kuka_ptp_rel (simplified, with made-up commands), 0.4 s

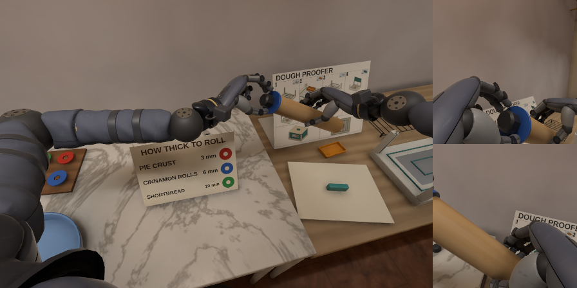R joints 97 39 -116 84 -45 14 173, 649 -80 239, -1 53 -85, 88 41 25, 41, tips 15 18 124, 21 74 125, 4 74 125, -13 75 122, -27 72 109. L joints 64 50 -80 120 -18 -37 131, 572 42 321, 46 -75 -47, -81 -13 -58, 42, tips 15 -18 125, 24 -75 125, 6 -75 125, -10 -40 66, -21 -39 59. Torso joints 812. Base. Camera 124 24 659, 61 20 -77, 31 -95 0

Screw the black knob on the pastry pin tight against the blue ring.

R: PTP_REL {A1 0.17, A2 -0.01, A3 -0.10, A4 0.08, A5 0.00, A6 -0.01, A7 0.12}
R: GRIP(26.6)
L: PTP_REL {A1 4.83, A2 -9.26, A3 7.66, A4 1.89, A5 38.27, A6 -33.00, A7 16.06}
